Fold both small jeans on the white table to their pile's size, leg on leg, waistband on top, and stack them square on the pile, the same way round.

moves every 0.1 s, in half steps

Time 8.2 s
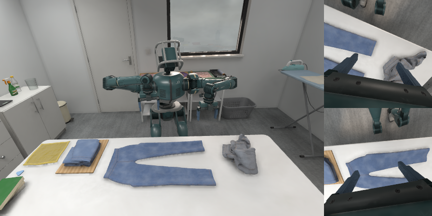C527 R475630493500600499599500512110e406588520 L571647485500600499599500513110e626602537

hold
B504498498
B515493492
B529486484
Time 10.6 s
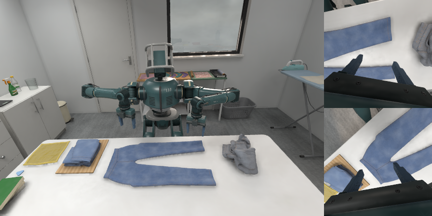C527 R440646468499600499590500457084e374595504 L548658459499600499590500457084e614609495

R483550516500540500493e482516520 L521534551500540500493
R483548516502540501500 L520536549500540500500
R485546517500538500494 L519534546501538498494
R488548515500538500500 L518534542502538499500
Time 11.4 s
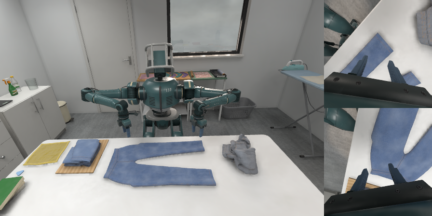C527 R434667474500600500552500415058e368604510 L555672477500600500552500415058e623616510

R491544510500538500493 L513534528500538500493
R492544508500538500500 L510532523500540500500
R494544509500538500494e497510503 L510534523500540500494
R496542507500540500500 L509532519500538500500
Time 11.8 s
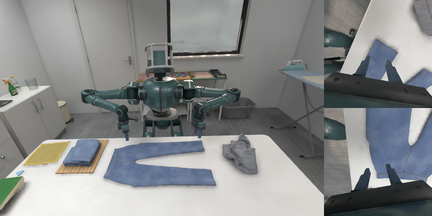C527 R432676476500600500526500404045e367607512 L558680482500600500526500403045e625617515

R496542507500538500500 L508532517500536500500
R494542507500528500500 L505532514500528500500
R497540505500518500500 L505532512500520500500
R497540505500514500500 L506532510500514500500
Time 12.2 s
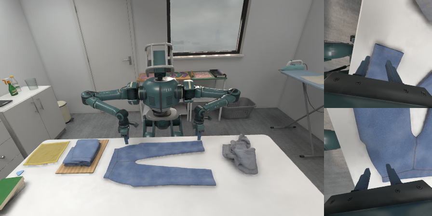C527 R432685478500600500508500400045e367610511 L559686484500600500507500400045e626619518

R499540504500512500500 L506532510500512500500
R497538503500512500500 L504532507500512500500
R499534502500512500500 L503528505500512500500
R499522502500508500500 L501518502
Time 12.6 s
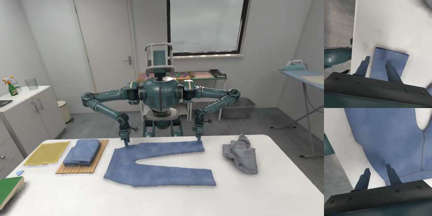C527 R431693478500600500499500400045e367613510 L560693486500600500499500400045e626621519

L500506500
R500500500
hold
R500502500 L500502500
R500512500 L500512500
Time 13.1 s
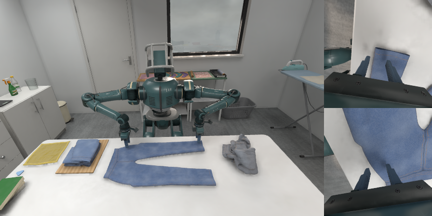C527 R431693478500600500499500400045e367614510 L560693486500600500499500400045e626621519

R500522500 L500522500
R500528500 L500528500
R500528500 L500528500
R500520500 L500520500
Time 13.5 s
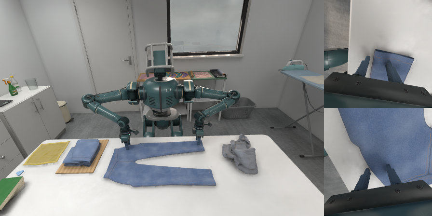C527 R431699478500600500499500400045e368616508 L560699486500600500499500400045e626623517

R500510500 L500510500
R500506500 L500506500
R500506500 L500506500
R500506500 L500506500
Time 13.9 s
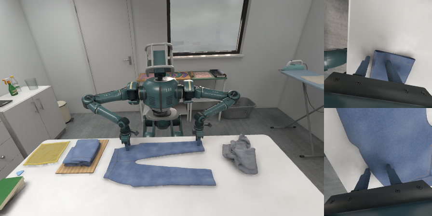C527 R431700478500600500499500400045e368616508 L560700486500600499499499400045e626623517

hold
hold
R500506500502500501490 L500504500502500501493
R501506498502500501490 L501504498
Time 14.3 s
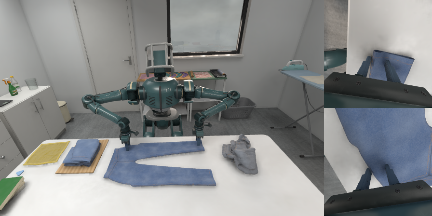C527 R431700478500600499499499400036e368616508 L560700486500600499499499400038e626623517

R501504498502500499490 L501504496502500501492
R499504498 L501504496
R499506498502500501494 L501504496502500499490
R499506496 L500504494502500499490
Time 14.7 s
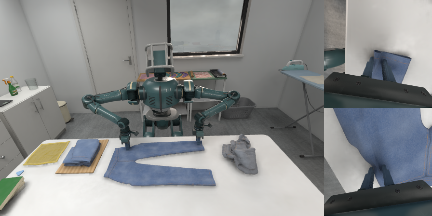C527 R431700477500600499499499400024e368616508 L560700485500600499499499400022e625623517

R499504496502500501493 L499504496502500499494
R500504494 L500504494
R499506496502500501493 L502504494500500500493
R499506496 L502504494
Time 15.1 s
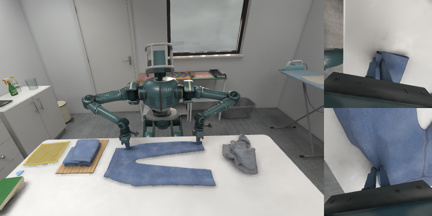C527 R431700476500600499499499400011e369616507 L560700483500600499499499400011e625624516

R497506497502500501495 L501506496502500501496
R497506495 L502506494
R497506495 L502506494
R498506493 L502504494
